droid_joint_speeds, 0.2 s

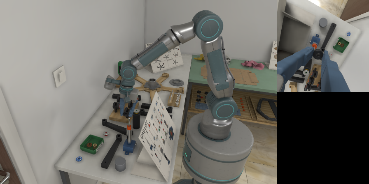R joints 0 15 114 -1 44 100, 522 -7 263, 13 -2 -99, 98 -16 13, 28. Torso joints 164. Base. Camera 446 853 908, 0 -86 -52, -100 -1 1

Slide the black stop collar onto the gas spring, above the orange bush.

[0.05, 0.01, 0.21, 0.00, -0.22, -0.05, 0.76, 0.000, 0.000, 0.000, 0.00]
